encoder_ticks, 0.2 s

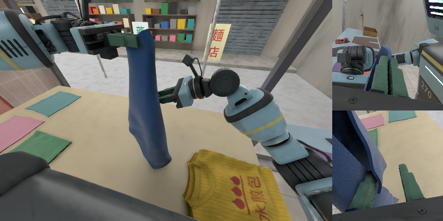R joints 82 11 -51 98 85 -62 -18, 462 132 1168, 1 91 -42, 100 -1 1, 36. L joints 148 62 -119 105 18 61 -87, 401 157 1352, -18 -98 1, -98 18 0, 3. Torso joints 475. Base. Head 15 42. Camera 147 22 1402, 72 19 -67, 26 -97 0
2983,2172,1473,3159,3015,1343,1841,36,3734,2753,698,3246,2257,2742,1062,3,475,0,0,2048,2219,2525

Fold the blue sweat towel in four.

2983,2172,1473,3159,3015,1343,1841,36,3734,2753,698,3246,2258,2742,1062,5,475,0,0,2048,2219,2524
